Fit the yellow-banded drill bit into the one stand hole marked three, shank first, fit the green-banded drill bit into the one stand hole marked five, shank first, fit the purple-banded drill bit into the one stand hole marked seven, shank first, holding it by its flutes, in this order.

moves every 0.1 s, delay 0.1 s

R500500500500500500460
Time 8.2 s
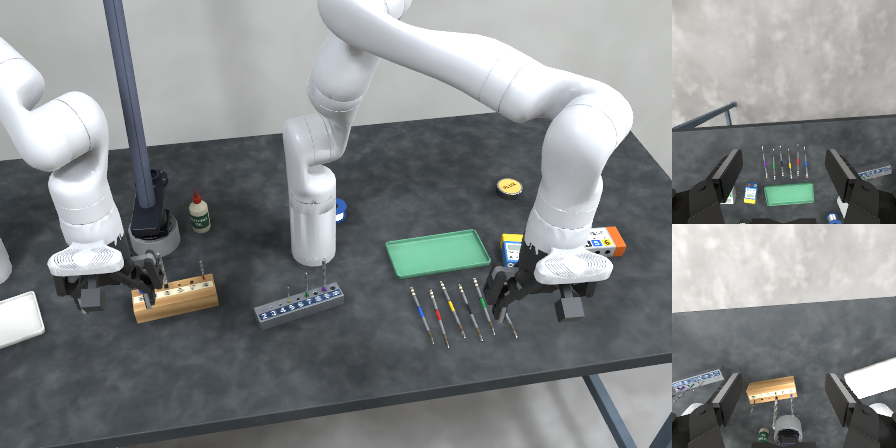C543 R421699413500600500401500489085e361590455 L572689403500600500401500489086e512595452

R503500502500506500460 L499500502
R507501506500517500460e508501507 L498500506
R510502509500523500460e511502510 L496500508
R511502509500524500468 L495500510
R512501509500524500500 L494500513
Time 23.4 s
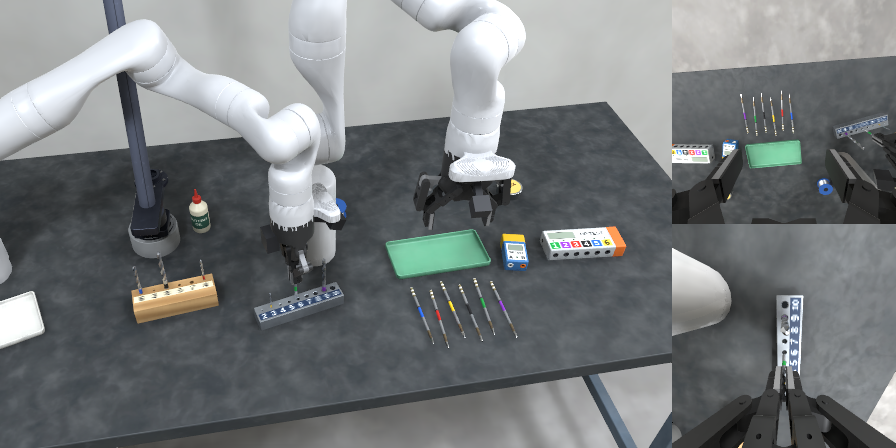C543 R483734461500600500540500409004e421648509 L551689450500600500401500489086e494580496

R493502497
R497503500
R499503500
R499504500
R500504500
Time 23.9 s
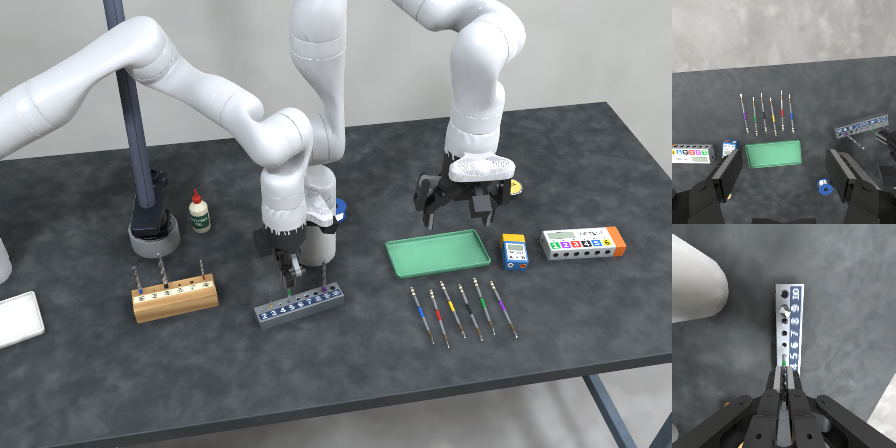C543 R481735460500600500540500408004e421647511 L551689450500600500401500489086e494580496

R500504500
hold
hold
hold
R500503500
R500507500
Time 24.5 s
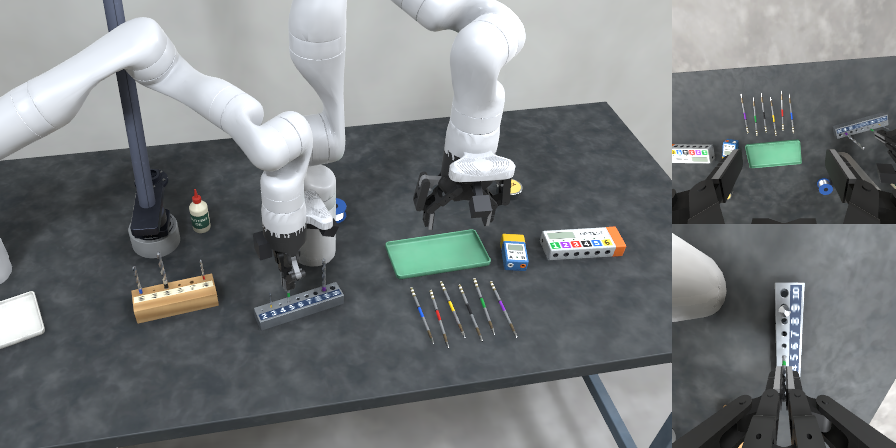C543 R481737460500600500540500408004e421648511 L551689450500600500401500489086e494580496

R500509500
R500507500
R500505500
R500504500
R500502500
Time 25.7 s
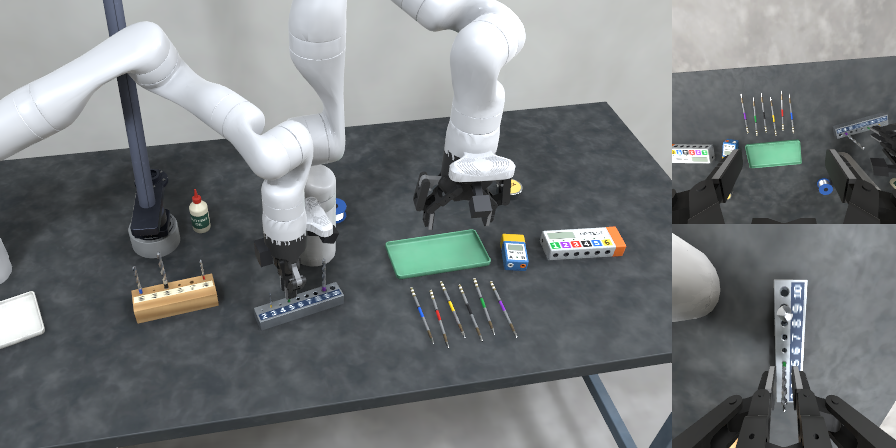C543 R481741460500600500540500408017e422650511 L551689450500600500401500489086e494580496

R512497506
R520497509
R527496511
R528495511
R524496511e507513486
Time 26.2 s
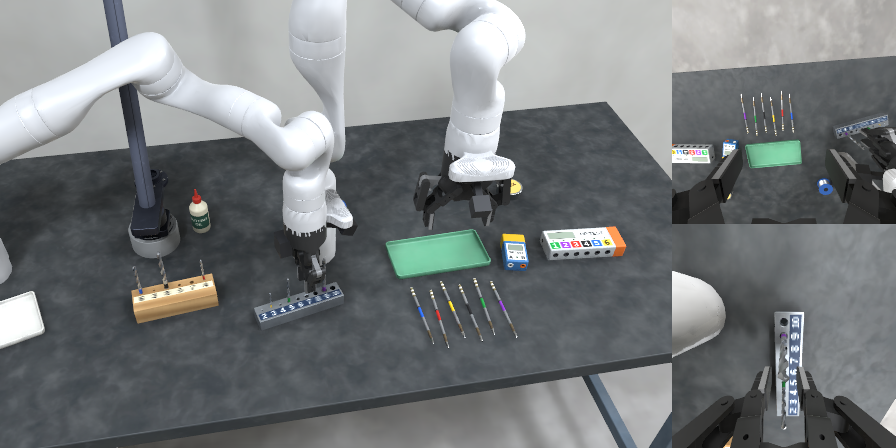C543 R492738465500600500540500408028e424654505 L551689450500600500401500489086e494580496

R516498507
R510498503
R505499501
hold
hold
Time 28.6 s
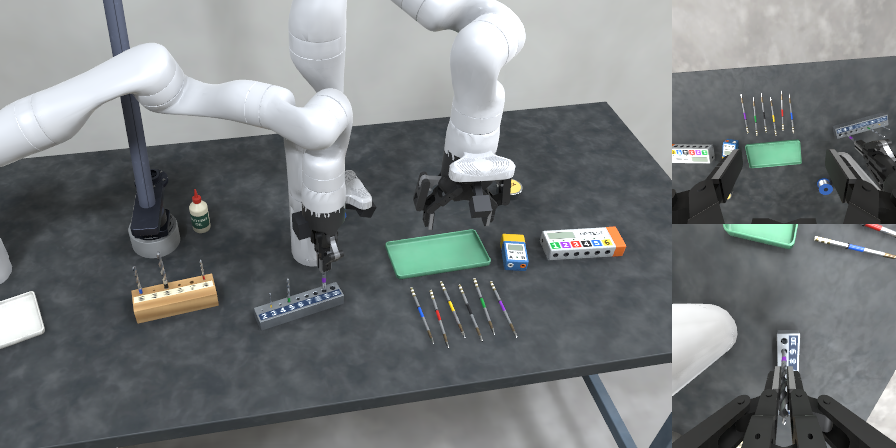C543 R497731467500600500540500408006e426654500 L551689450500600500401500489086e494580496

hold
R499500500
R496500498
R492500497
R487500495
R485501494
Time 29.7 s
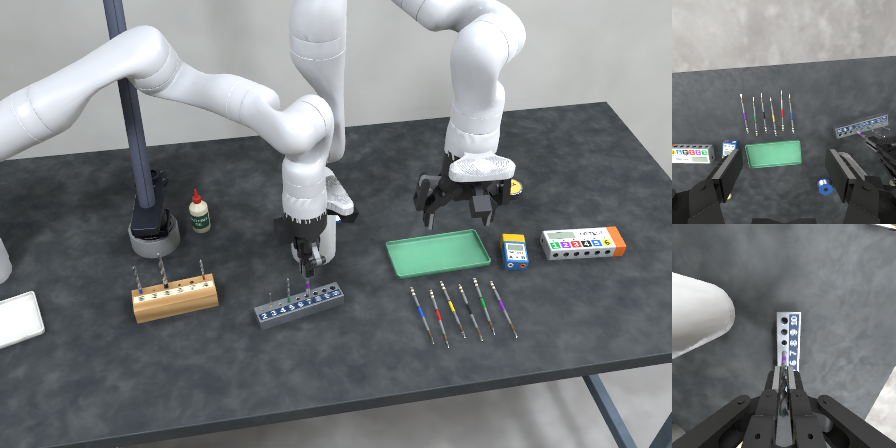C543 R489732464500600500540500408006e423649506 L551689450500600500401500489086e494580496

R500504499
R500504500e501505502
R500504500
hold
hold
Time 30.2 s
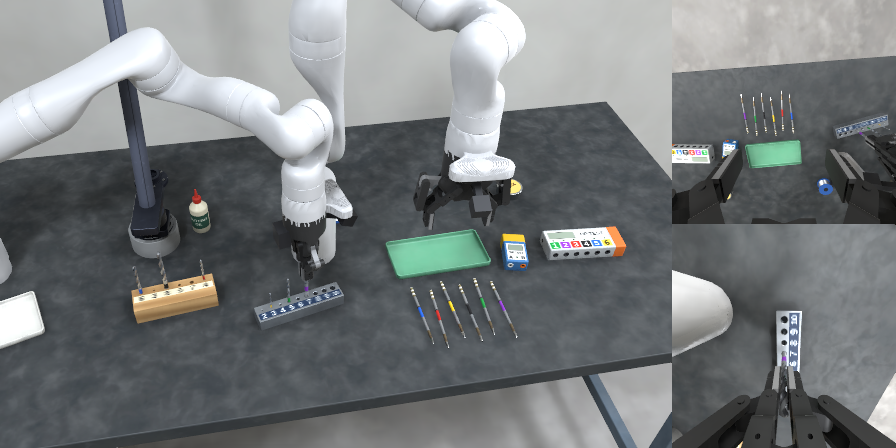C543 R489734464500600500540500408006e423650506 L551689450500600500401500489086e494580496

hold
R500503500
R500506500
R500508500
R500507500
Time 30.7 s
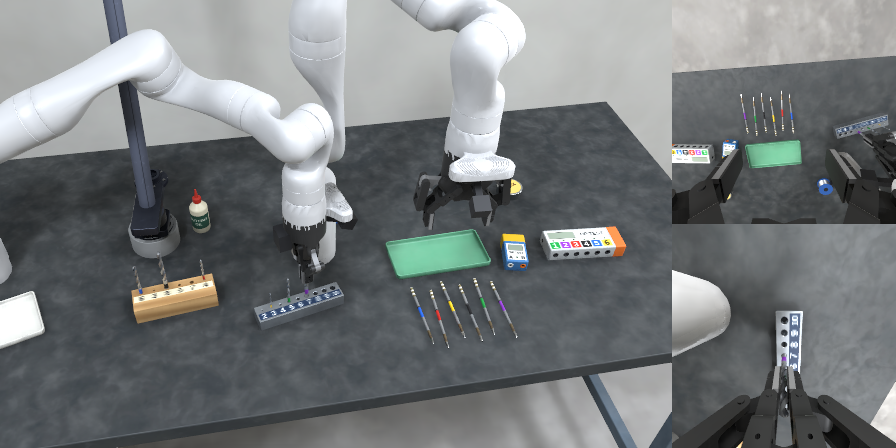C543 R489736464500600500540500408006e423651507 L551689450500600500401500489086e494580496

R500505500
R500504500
R500502500
hold
hold
R500502500500500500516
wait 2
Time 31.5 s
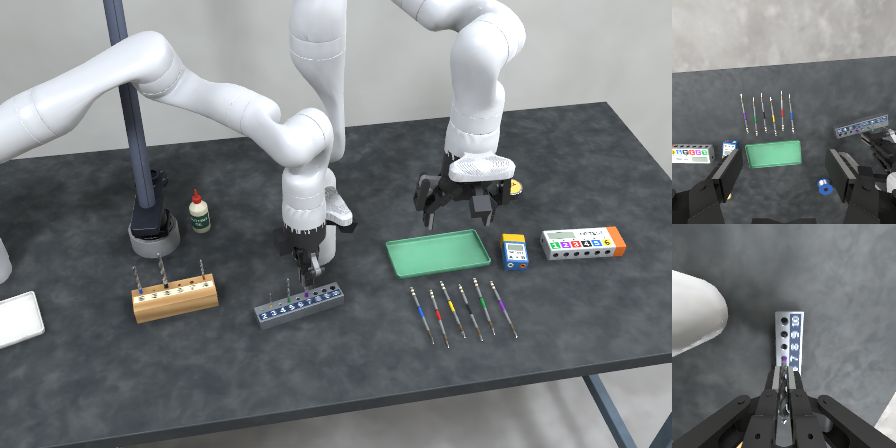C543 R489738464500600500540500408006e423652507 L551689450500600500401500489086e494580496

R500501500
hold
hold
R500493500500500500518
R500482500
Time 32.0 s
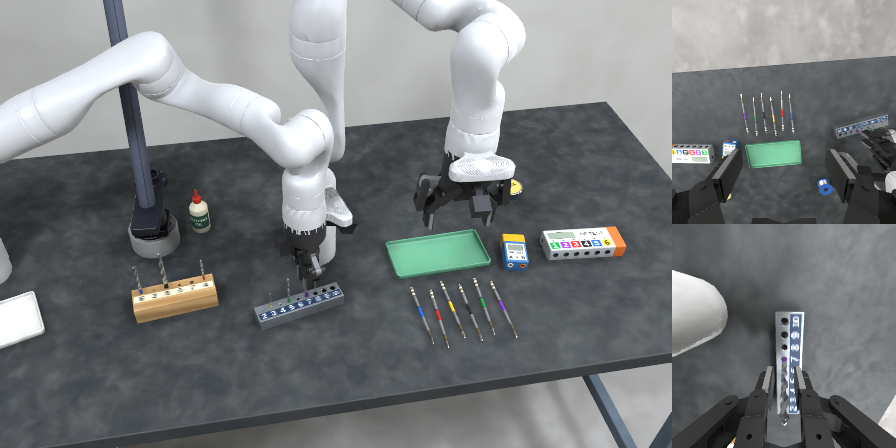C543 R489738464500600500540500408022e423652507 L551689450500600500401500489086e494580496

R501467499
R500456499e495482492
R500451500e494481490
R500452501e494481487
R499459500e496485486
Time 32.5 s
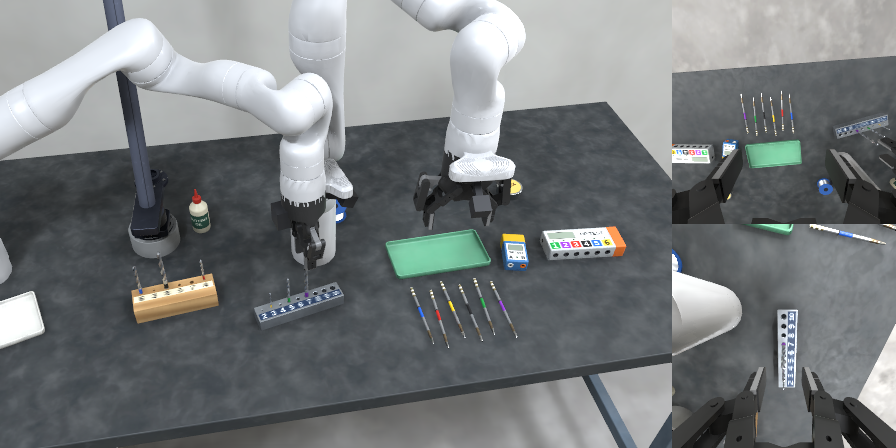C543 R489717464500600500540500409040e420642502 L551689450500600500401500489086e494580496

R500470499
R500484500
R500495501
hold
R500500500
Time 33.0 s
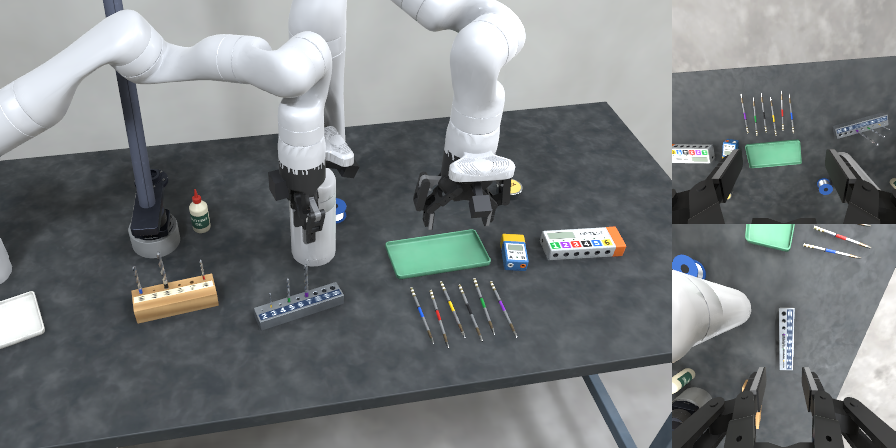C543 R489706464500600500540500408040e420639499 L551689450500600500401500489086e494580496

R500500500
hold
hold
hold
hold
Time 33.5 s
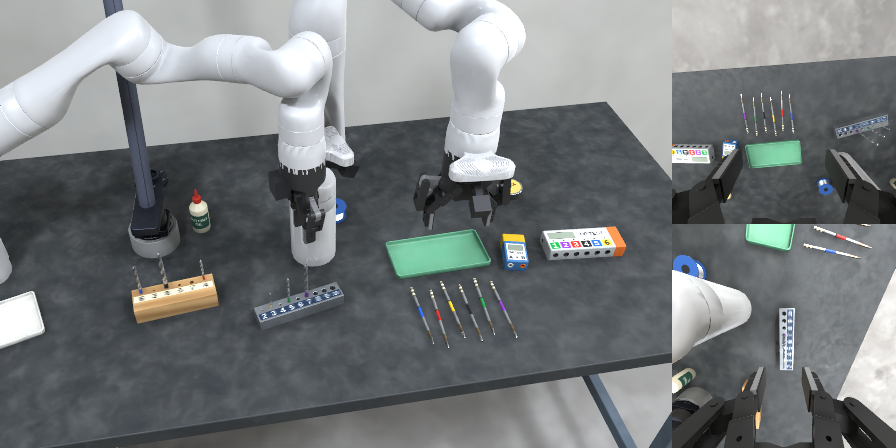C543 R489706464500600500540500408040e420639498 L551689450500600500401500489086e494580496

hold
hold
hold
hold
hold
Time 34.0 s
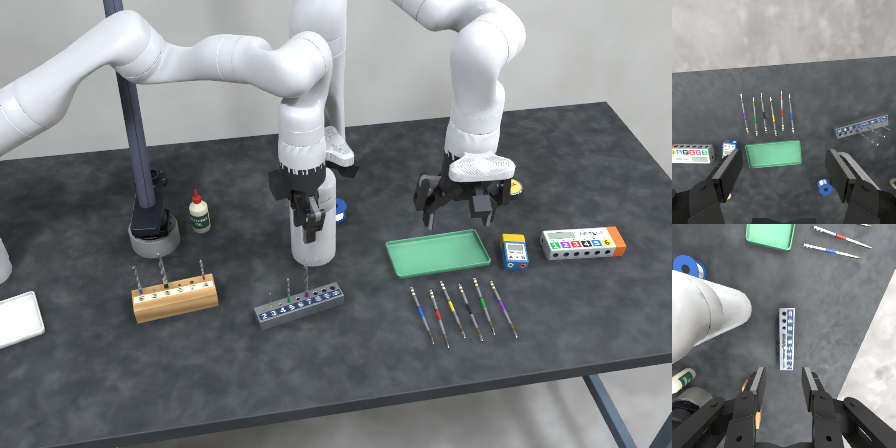C543 R489706464500600500540500409040e420639498 L551689450500600500401500489086e494580496

done
